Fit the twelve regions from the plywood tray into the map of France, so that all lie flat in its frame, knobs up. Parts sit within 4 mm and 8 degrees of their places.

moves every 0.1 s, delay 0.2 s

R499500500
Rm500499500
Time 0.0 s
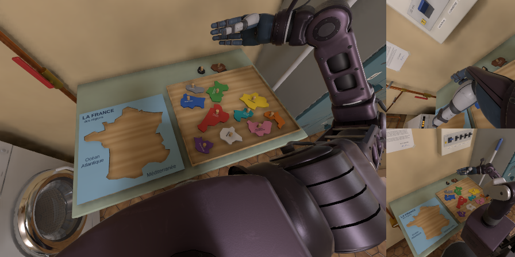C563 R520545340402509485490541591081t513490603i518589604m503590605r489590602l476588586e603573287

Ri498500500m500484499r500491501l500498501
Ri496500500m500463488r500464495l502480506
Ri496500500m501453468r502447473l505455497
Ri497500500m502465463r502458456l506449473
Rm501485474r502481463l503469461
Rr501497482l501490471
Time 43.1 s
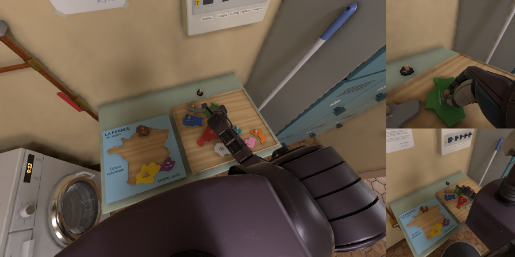C563 R532656357467584544581500559001t513529604i513550605m505537561r492534555l482533549e561617265

R500488500m500500497r500500498l501500498
R500483500r500500498l500500498
R499481499m500500497r500500498l500500498
R498484499e504498503
R499490500m500500498r500500498l500500498e504498503
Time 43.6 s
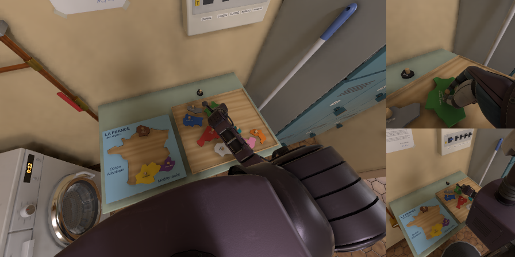C563 R532651357467584544581500559001t513529604i513549605m505537557r492533552l483533547e562617265

R499495500m500500498r500500498e502499502
Re501500501
hold
Rm500501499r500501499l500501499
hold
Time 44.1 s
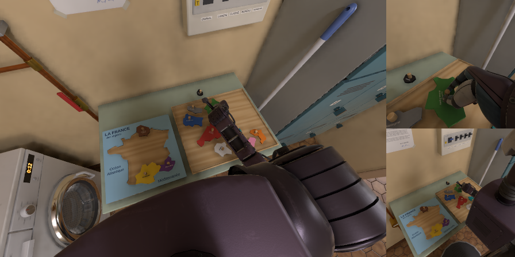C563 R532646357467584544581500559001t513529604i513549605m506537554r492533549l482533544e563617266

R497497497501497499500
R493495493501493499500
R486495488500487500500r500501499l500501499
R480496483500481501500
R474498478500474500500
R469499474500469500500e530486500
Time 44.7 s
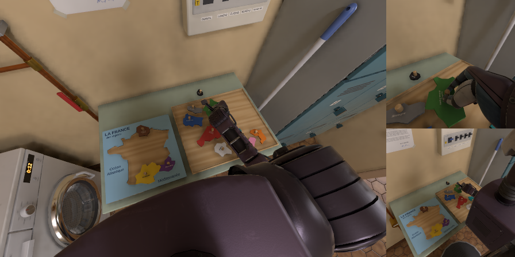C563 R529645354464584541574499567002t513529604i513549605m506538553r492534548l482534543e566616264

R466500471500466501500r499501499e532483506
R465500471500465501500e529481511
R464500471500465501500e524481518
R464500471500465501500e519481525
R464500471500465500500
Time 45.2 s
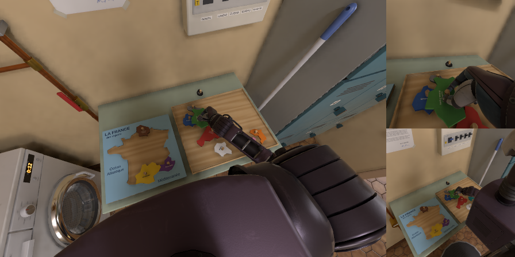C563 R512645340447584516527499596002t513529604i513549605m506538553r491536547l482535542e579609265

R464499471500465500500
R463499471499465501500
R463500471499464501500
R463499472500465500500
R463499472500465500500
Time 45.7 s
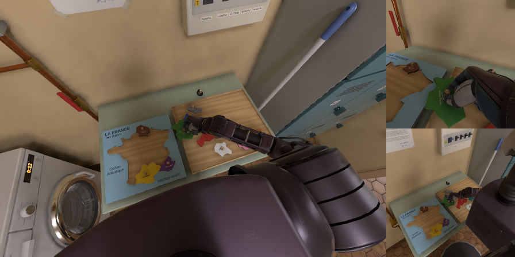C563 R493645323448583481464499593002t513529604i513549605m506538553r491536547l482535542e584601281

R463500471500465500500
R463501472500466500500
R466503475500470500500
R472506479499475500500
R479510484499481500500
